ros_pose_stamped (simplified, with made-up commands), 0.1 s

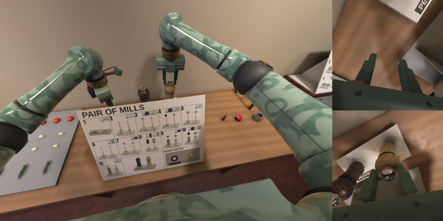R 566 -104 207, 1 0 -100, -16 -99 0, 36. L 513 175 151, 0 0 -100, -93 -37 0, 41. Base. Head -9 51. Camera 123 -12 545, 62 -10 -77, -16 -99 0
right_pose: {position: {x: 0.5656, y: -0.1038, z: 0.2071}, orientation: {x: 0.997, y: -0.080, z: 0.003, w: 0.000}}
right_gripper: {position: 0.0363}
left_pose: {position: {x: 0.5127, y: 0.1755, z: 0.1512}, orientation: {x: 0.828, y: -0.560, z: 0.001, w: 0.002}}
left_gripper: {position: 0.0413}
base: {forward: 0.0000, left: 0.0000, turn_left: 0.000}
head: {pan: -0.164, tilt: 0.884}

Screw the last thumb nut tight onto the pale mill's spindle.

right_pose: {position: {x: 0.5654, y: -0.1036, z: 0.2065}, orientation: {x: 0.996, y: -0.084, z: 0.002, w: 0.000}}
right_gripper: {position: 0.0003}
left_pose: {position: {x: 0.5128, y: 0.1753, z: 0.1511}, orientation: {x: 0.828, y: -0.561, z: 0.002, w: 0.002}}
head: {pan: -0.163, tilt: 0.884}
